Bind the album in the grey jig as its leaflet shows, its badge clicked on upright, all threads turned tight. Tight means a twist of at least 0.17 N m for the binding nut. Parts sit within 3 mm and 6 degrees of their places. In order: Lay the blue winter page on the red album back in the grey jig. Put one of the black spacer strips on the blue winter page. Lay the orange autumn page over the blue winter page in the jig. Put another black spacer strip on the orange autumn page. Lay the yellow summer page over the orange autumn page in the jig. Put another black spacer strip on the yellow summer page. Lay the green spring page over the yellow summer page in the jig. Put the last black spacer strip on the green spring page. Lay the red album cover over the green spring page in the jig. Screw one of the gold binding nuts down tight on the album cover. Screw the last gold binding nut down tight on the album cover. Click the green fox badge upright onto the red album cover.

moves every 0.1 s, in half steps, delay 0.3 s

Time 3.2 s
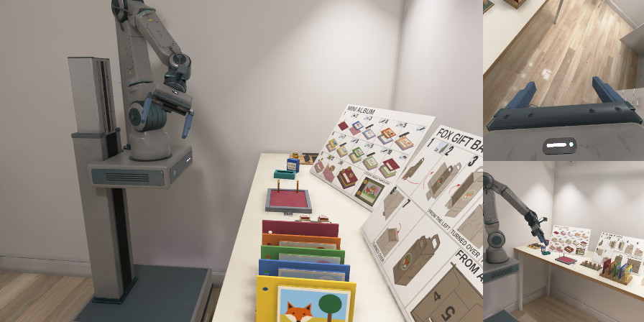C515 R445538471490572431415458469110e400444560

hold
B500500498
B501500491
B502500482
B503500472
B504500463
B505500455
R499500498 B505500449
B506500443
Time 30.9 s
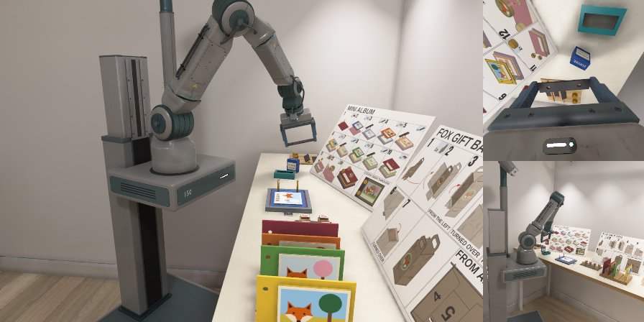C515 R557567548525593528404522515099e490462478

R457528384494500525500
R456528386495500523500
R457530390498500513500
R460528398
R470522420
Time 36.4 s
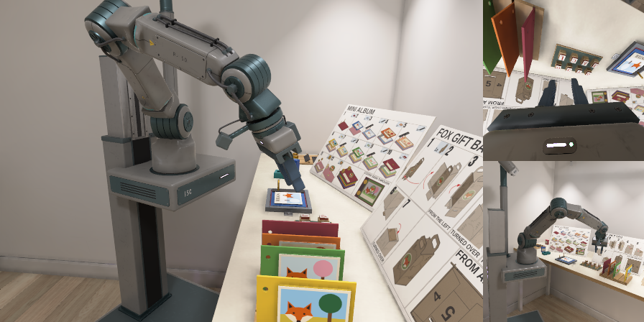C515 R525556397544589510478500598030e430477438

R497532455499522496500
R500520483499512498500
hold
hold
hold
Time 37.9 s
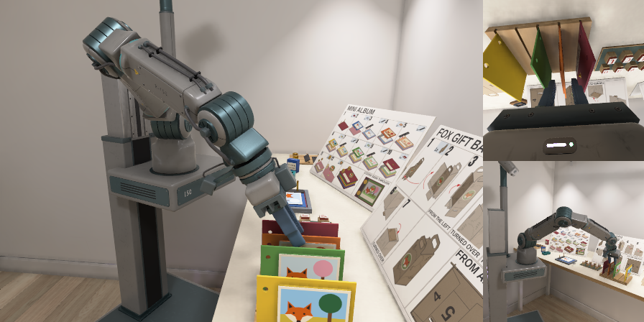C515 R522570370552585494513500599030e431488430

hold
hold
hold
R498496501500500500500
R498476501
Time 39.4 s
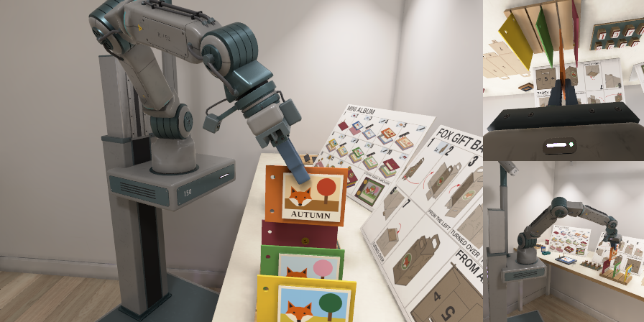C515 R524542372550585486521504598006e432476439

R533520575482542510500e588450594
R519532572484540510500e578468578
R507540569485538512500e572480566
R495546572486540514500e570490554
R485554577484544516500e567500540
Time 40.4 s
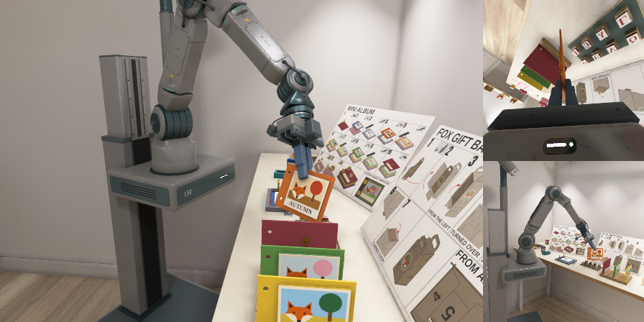C515 R532557412499578437576542550006e472453478

R449562573495544521500
R457558558498538518500
R474546535499528515500
R487532517501518508500
R496516508501508504500
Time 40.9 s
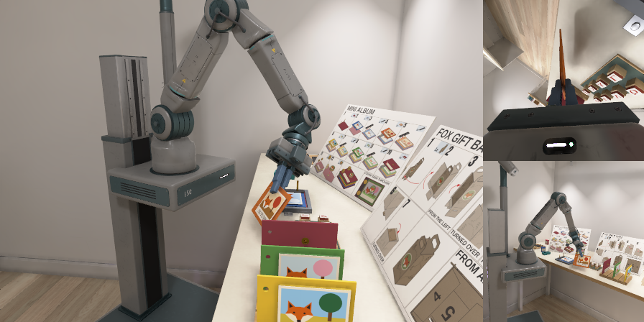C515 R519573432459568440579560513006e490462478

hold
hold
R500500500500500500540
R500500500500500500540
R500500500500500500536
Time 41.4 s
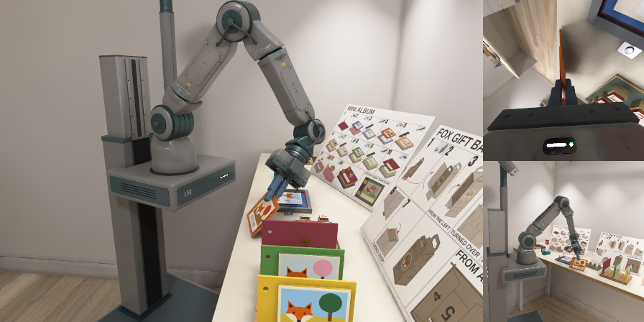C515 R516579435448565445576565505006e498468476

hold
R500500500500500500535
R504508501
R511518500500500500524
R517518505
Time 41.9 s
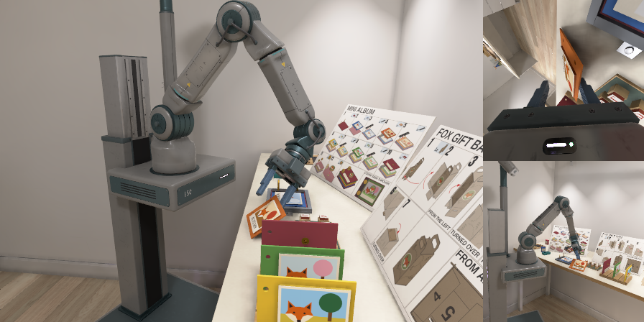C515 R516579435448565445576565504086e498468476

R517510511499500498500e509510495
R514498514506502492500
R508486512512504485500
R503484509518506479500
R497492510523508475500
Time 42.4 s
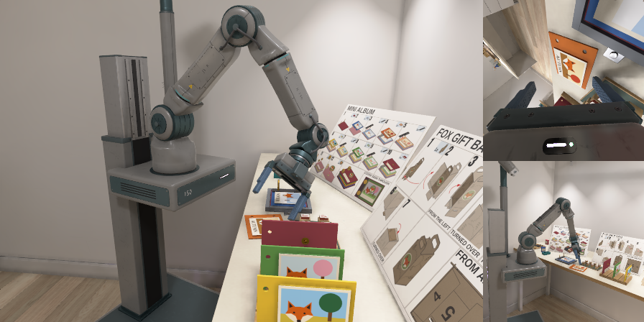C515 R520582437449567446578563505110e500471474

R493506509524508472500
R491516510524508472500
R487522511526508472500
R487524511526508472500
R486522509524508472500
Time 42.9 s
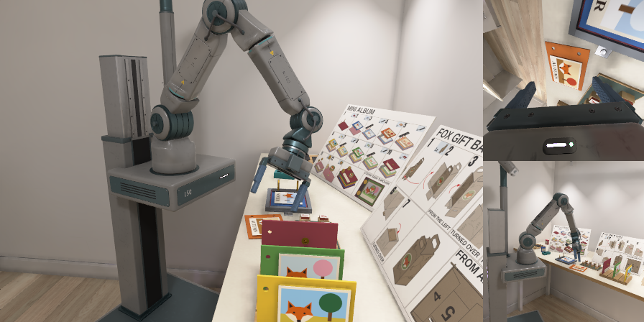C515 R519581440462585462589544510110e489463473

R489522510524510472500
R489520510524510472500
R489520510524508472500
R491516510521506476500
R492512507515506482500
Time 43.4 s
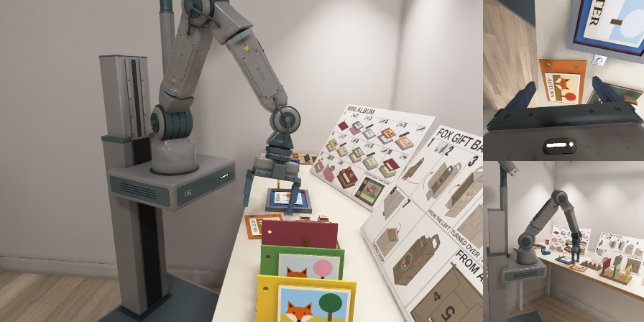C515 R516588442484598486598517509110e477460468

R497506503507504491500
R499502503
hold
hold
R500510500e500506487
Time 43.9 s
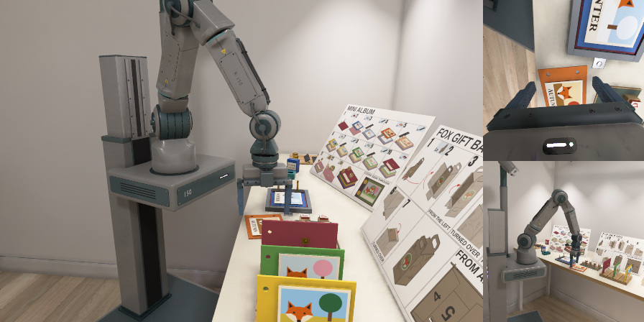C515 R514591444500600500600500506110e467460462

R501520502e505510485
R500522500e511512488
R501518502499498498500e512508492
R500512500e509504495
R500504500500500500500
R500502500500500500484
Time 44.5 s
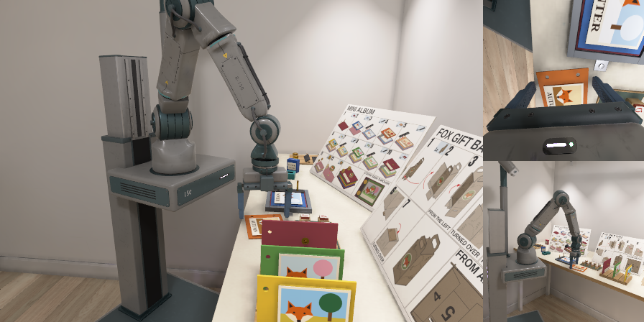C515 R514594444500600500600500506110e468462459

hold
hold
hold
R500498500500500500491
R500484500
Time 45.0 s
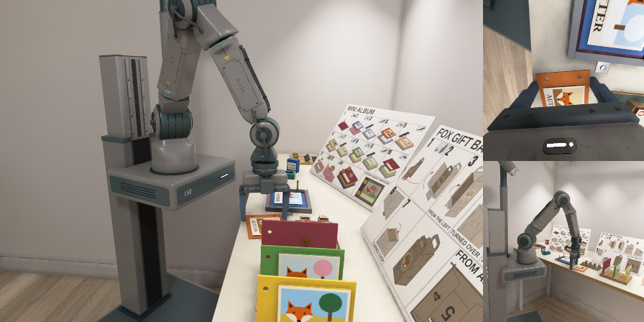C515 R514595445500600499600500507099e469462459

R505464502500502500500
R519448519500506500500
R534442537500510500500
R545452556500510500500
R551464567502510499500
R553478572502510499500e523494530
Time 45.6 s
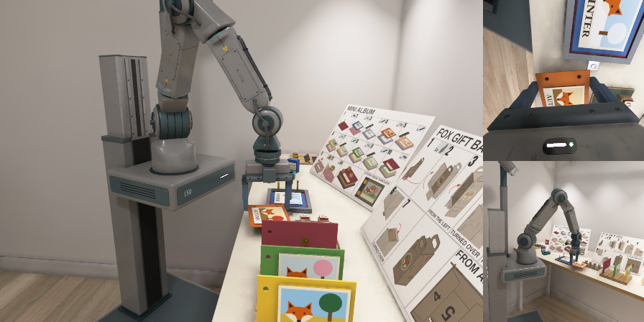C515 R517587447500600499600500503099e467459463

R552488575500510500500e530500525
R547496579500510500500e535502526
R540500577500510500500e535502526
R526502563500508500500
R513504542500506500500
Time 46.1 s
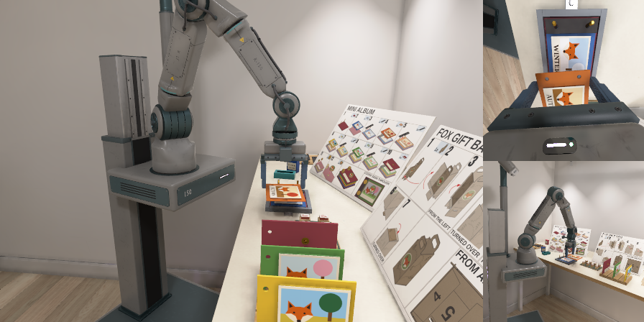C515 R531580466500600500600500494099e472455473

R504502522
hold
hold
hold
R501500510494500502500
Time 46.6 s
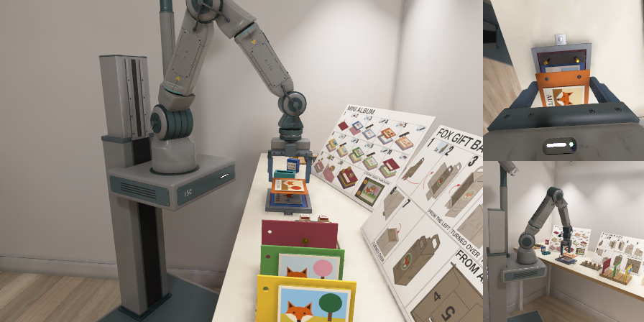C515 R536580479500600500599500488099e478455479

R504500522488500502500
R504500528484500502500
R503500527485500501500
R500500519492500501500
R500500511
hold
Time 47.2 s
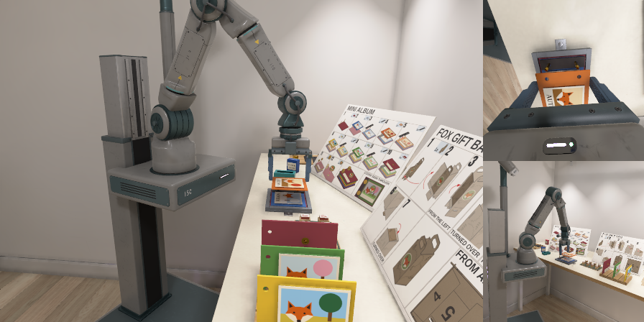C515 R536580483499600492599500488099e480454484

R500502500
R500508500
R500514500
R500520500
R500520500
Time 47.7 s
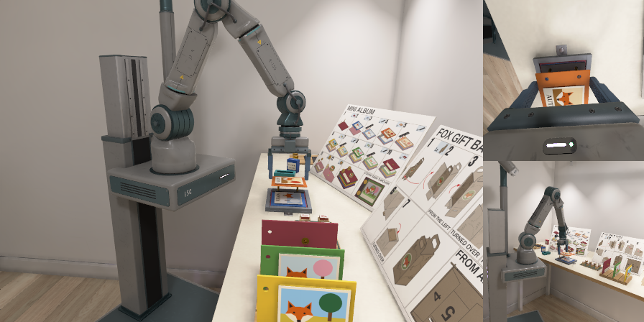C515 R537581486499599489599500488099e482454487

R500512500
hold
hold
R500512500506500500500
R500524500513500500500
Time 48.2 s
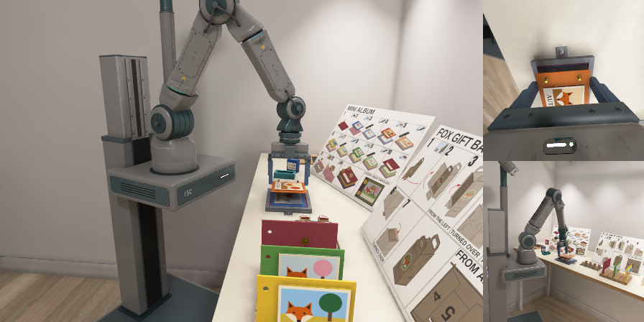C515 R537585485499599489599500488099e485456486

R500526500516500498500
R500522500514502497500
R500512500508500497500
R500504500502500499511
hold
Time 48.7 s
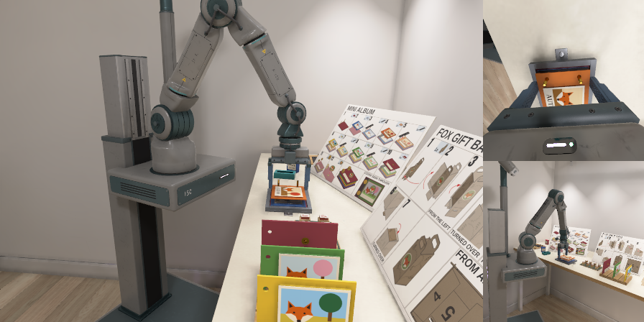C515 R537589485499600497599500488099e487459481

hold
hold
R500496500
R500480500
R503460501500498500500
